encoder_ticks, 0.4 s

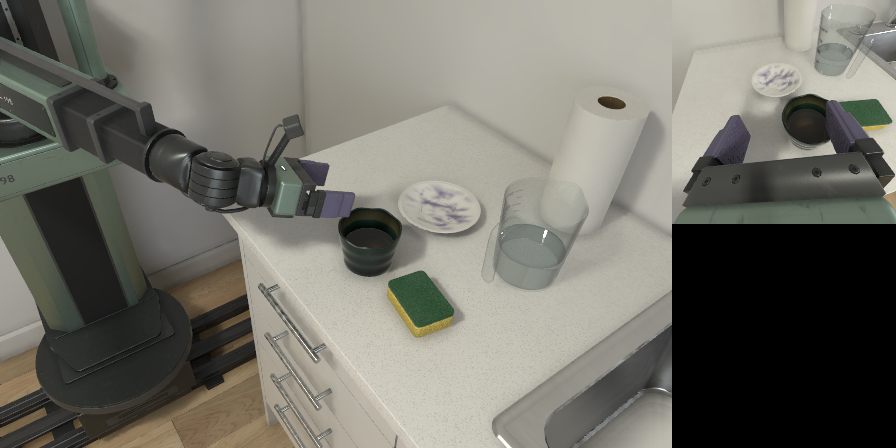R joints -20 68 89 68 -58 94, 613 362 130, 23 92 -32, 97 -19 14, 94. Torso joints 629. Base. Camera 1183 -9 650, -63 42 -66, 55 83 0
1816,68,89,2816,1391,3117,94,629,0,0,2048

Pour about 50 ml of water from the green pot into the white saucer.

1763,81,102,2649,1418,3233,78,629,0,0,2048
